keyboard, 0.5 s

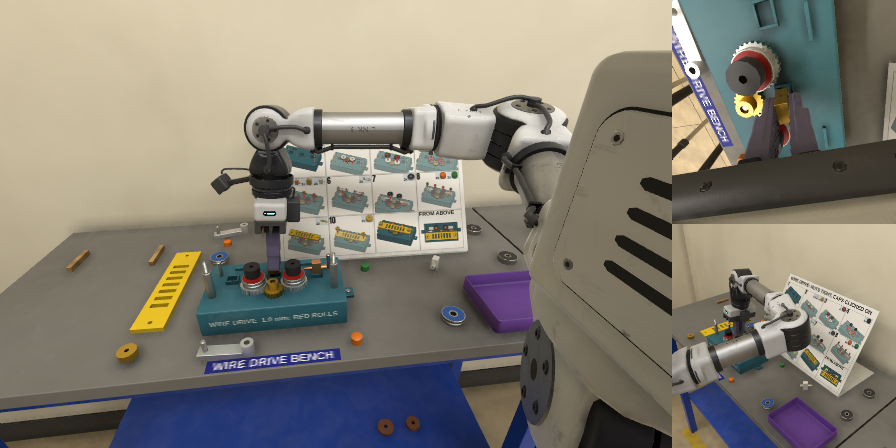R -113 325 473, -5 99 -13, -11 13 99, 11. Base. Camera 412, -1 47 88, 100 1 0

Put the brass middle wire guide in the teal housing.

> d3 f5 w2 i2 l1 x11
